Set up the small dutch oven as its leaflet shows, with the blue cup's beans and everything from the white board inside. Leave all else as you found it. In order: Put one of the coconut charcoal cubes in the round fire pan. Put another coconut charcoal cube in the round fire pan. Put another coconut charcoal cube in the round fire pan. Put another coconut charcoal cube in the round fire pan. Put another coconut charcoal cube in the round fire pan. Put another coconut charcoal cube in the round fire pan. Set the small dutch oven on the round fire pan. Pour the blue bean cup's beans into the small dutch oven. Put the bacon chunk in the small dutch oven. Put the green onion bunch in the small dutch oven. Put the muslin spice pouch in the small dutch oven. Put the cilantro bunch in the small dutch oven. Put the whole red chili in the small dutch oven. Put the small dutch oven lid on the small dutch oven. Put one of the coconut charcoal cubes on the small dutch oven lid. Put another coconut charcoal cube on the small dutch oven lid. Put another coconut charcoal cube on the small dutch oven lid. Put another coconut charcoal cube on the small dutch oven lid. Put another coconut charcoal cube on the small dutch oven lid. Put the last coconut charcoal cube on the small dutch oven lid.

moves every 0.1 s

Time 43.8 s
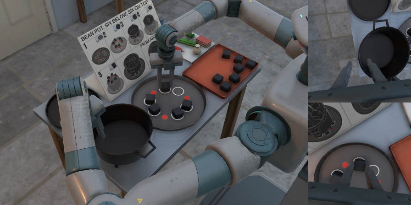C548 R514754505500600500599500517037e585679552 L453721406508599510566487574054e476677323

hold
hold
hold
R501509500500500500517
hold
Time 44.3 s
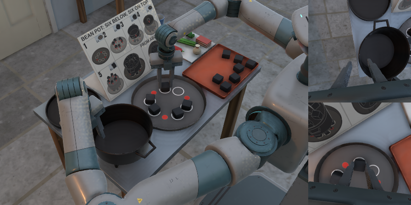C548 R514755505501600500599499517042e584679552 L453722406508599510566487574054e476677323

hold
R501499501500500501500
R502490500
R502479500
